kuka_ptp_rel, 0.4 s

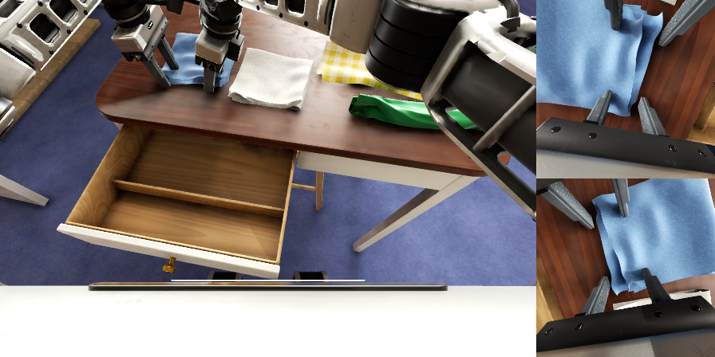R joints 82 -11 -90 39 90 -69 -28, 553 119 816, 10 28 -96, 97 -24 3, 56. L joints 64 29 -52 63 -114 95 104, 570 223 815, 3 -15 -99, -98 18 -5, 46. Torso joints 332. Base. Head 0 62. Camera 104 0 1185, 47 0 -88, 0 -100 0

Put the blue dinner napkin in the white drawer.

R: PTP_REL {A1 0.02, A2 0.39, A3 -0.34, A4 0.62, A5 -0.86, A6 1.00, A7 0.71}
R: GRIP(53.6)
L: PTP_REL {A1 -0.10, A2 0.04, A3 0.02, A4 0.14, A5 -0.33, A6 -0.76, A7 -0.07}
L: GRIP(41.6)
